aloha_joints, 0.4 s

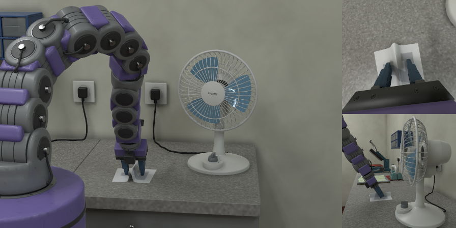R joints -10 16 24 27 -146 4 -87, 614 11 18, 48 15 -86, 31 -95 1, 41. Torso joints 141. Base. Camera -923 -821 638, 88 40 -24, 42 -91 0
[-0.182, 0.283, 0.422, 0.477, -2.553, 0.064, -1.523, 0.44, 0.141, 0.000, 0.000, 0.000]

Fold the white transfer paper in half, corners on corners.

[-0.185, 0.283, 0.423, 0.477, -2.553, 0.064, -1.523, 0.41, 0.141, 0.000, 0.000, 0.000]
